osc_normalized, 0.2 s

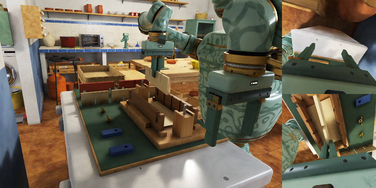R 450 -11 193, 0 -1 -100, 100 -3 0, 5. L 468 393 166, -1 0 -100, 100 9 -1, 88. Base. Camera 741 632 347, -32 -89 -32, -94 33 4

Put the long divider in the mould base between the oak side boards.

[-0.033, 0.134, -0.248, -0.002, 0.008, 0.125, 1.00, 0.000, 0.000, 0.000, 0.000, 0.000, 0.000, -0.60, 0.000, 0.000, 0.000]
